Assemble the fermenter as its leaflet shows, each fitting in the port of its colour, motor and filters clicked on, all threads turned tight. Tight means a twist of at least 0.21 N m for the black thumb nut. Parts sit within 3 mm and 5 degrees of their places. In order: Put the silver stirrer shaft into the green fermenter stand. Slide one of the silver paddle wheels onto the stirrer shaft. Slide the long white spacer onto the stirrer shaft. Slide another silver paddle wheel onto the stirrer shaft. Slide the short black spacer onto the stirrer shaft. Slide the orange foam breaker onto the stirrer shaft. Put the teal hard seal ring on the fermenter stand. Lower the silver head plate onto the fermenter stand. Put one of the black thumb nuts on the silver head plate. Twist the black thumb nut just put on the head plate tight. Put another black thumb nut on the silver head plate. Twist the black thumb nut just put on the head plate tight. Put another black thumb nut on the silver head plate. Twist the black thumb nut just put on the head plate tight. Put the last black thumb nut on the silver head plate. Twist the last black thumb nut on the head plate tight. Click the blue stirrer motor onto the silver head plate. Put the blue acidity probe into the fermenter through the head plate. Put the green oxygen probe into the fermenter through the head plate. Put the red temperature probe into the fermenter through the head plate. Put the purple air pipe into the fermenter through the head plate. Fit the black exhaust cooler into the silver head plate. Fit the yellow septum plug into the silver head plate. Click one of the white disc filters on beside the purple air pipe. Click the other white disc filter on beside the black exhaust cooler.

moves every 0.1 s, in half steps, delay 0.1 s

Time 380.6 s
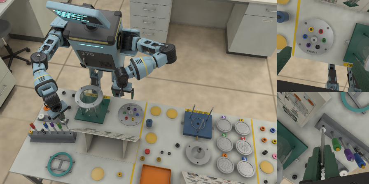C554 R385811427500600500435500424007e350758495 L477810464500600500402500519110e546747499

R513402528
R521412543
R531436566
R539460585e454466522
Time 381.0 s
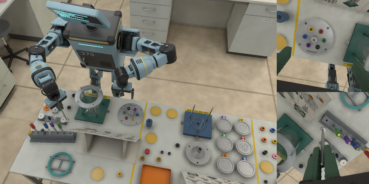C554 R388793432500600500435500424007e349750498 L477810464500600500402500519110e546747499

R542476593e458468522
R543482596e466474519
R545488597e474480517
R547492597e482480516
